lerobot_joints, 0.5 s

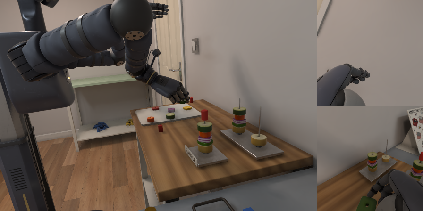R joints 109 42 -123 128 -138 91 -6, 535 -205 120, 57 22 -79, 38 -93 2, 20, tips 16 21 124, 15 68 125, 7 44 66, -10 41 59, -21 41 54. L joints 81 21 -46 122 16 -93 113, 552 17 476, 67 -67 -31, -74 -57 -36, 96, tips 15 12 123, 21 -106 124, 4 -106 125, -13 -107 122, -28 -104 102. Torso joints 699. Camera 207 -906 324, 30 91 -28, 94 -33 -9
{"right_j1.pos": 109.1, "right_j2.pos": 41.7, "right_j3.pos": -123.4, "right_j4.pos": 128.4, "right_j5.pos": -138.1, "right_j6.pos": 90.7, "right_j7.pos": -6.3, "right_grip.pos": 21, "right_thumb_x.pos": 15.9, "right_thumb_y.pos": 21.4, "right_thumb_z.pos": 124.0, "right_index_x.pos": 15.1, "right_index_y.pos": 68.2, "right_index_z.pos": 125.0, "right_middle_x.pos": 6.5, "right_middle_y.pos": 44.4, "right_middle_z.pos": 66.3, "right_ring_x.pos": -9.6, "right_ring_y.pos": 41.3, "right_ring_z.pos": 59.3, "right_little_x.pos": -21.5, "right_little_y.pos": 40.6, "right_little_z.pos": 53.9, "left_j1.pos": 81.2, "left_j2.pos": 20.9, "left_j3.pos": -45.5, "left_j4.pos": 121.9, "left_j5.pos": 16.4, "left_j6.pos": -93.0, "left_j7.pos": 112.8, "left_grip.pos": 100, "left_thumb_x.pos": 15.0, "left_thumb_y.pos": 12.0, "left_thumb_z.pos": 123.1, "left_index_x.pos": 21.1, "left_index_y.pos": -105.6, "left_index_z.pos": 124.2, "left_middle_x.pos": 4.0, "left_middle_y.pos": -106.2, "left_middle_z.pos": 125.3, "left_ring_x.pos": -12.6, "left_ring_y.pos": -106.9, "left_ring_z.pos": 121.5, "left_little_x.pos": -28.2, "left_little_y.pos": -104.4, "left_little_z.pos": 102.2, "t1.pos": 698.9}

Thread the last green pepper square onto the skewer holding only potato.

{"right_j1.pos": 113.6, "right_j2.pos": 51.3, "right_j3.pos": -125.0, "right_j4.pos": 118.6, "right_j5.pos": -134.5, "right_j6.pos": 87.8, "right_j7.pos": -13.6, "right_grip.pos": 5, "right_thumb_x.pos": 16.3, "right_thumb_y.pos": 25.6, "right_thumb_z.pos": 123.3, "right_index_x.pos": 15.6, "right_index_y.pos": 64.1, "right_index_z.pos": 124.2, "right_middle_x.pos": 6.5, "right_middle_y.pos": 44.4, "right_middle_z.pos": 66.2, "right_ring_x.pos": -9.7, "right_ring_y.pos": 41.5, "right_ring_z.pos": 59.2, "right_little_x.pos": -21.0, "right_little_y.pos": 39.9, "right_little_z.pos": 54.1, "left_j1.pos": 81.2, "left_j2.pos": 21.0, "left_j3.pos": -45.6, "left_j4.pos": 122.0, "left_j5.pos": 16.3, "left_j6.pos": -93.0, "left_j7.pos": 112.8, "left_grip.pos": 100, "left_thumb_x.pos": 15.0, "left_thumb_y.pos": 12.0, "left_thumb_z.pos": 123.1, "left_index_x.pos": 21.1, "left_index_y.pos": -105.6, "left_index_z.pos": 124.2, "left_middle_x.pos": 4.0, "left_middle_y.pos": -106.2, "left_middle_z.pos": 125.3, "left_ring_x.pos": -12.6, "left_ring_y.pos": -106.9, "left_ring_z.pos": 121.5, "left_little_x.pos": -28.2, "left_little_y.pos": -104.4, "left_little_z.pos": 102.2, "t1.pos": 699.4}
